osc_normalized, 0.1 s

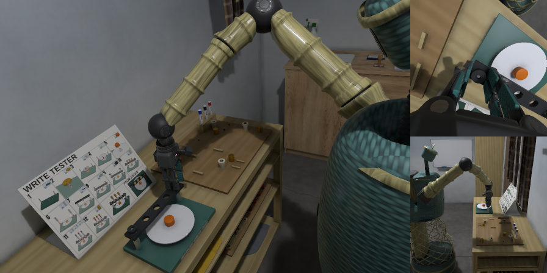R 699 22 123, 0 1 -100, -27 96 1, 35. Base. Camera 105 595 794, 51 -68 -53, -84 -52 -13

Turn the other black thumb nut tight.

[0.000, 0.000, 0.000, 0.000, 0.000, -0.011, 0.37, 0.000, 0.000, 0.000]
